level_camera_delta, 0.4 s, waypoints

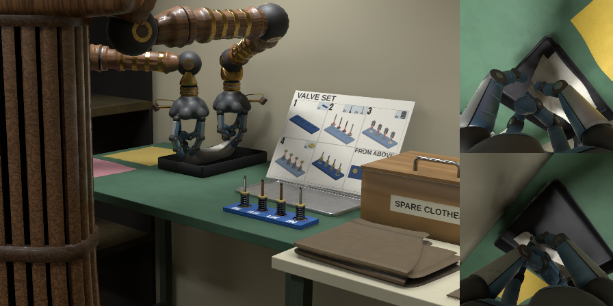R 8 469 2520, 0 100 0, -66 0 -75, 0, tips 0 35 115, 10 0 179, 0 -7 140, -9 0 178. L -130 469 2368, 0 100 0, -75 0 66, 0, tips 0 9 178, 37 0 179, 0 -10 178, 26 0 114. Base. Camera 1377, 0 20 98, 100 0 0

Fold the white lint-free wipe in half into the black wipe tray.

R514510490t500499504i495500497m500494490r504500498 L513511491500500500500t500497498i500500500m500508496r500500500 B500500500
